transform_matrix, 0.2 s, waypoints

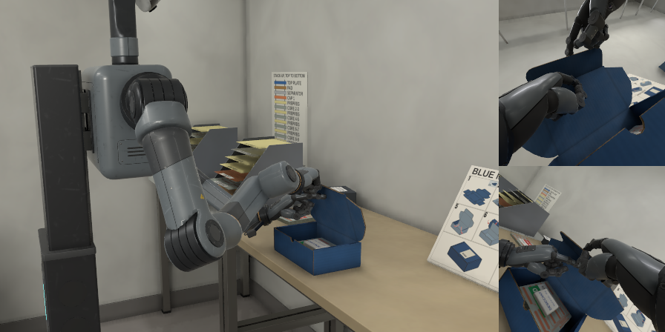R 515 -42 997, 49 36 -80, 65 46 61, 0, tips 35 77 94, 30 114 117, 6 40 65, -13 38 59. L 577 26 922, 80 -48 -37, -31 20 -93, 0, tips 35 -77 95, 30 -111 120, 6 -40 64, -13 -38 60. Base. Camera -190 -1277 1344, 39 90 -18, 92 -40 -2
right matrix: -0.581 0.649 0.491 0.515 0.814 0.459 0.356 -0.042 0.006 0.606 -0.795 0.997; gripper: 0.000; thumb: 0.035 0.077 0.094; index: 0.030 0.114 0.117; middle: 0.006 0.040 0.065; ring: -0.013 0.038 0.059
left matrix: -0.518 -0.307 0.799 0.577 -0.855 0.201 -0.477 0.026 -0.014 -0.930 -0.367 0.922; gripper: 0.000; thumb: 0.035 -0.077 0.095; index: 0.030 -0.111 0.120; middle: 0.006 -0.040 0.064; ring: -0.013 -0.038 0.060
base: 0.000 0.000 0.000

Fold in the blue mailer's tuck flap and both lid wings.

right matrix: -0.588 0.571 0.573 0.514 0.809 0.413 0.419 -0.040 0.002 0.710 -0.705 0.965; index: 0.029 0.106 0.121; middle: 0.006 0.040 0.066
left matrix: -0.512 -0.323 0.796 0.563 -0.859 0.201 -0.471 0.026 -0.008 -0.925 -0.380 0.906; index: 0.030 -0.110 0.121
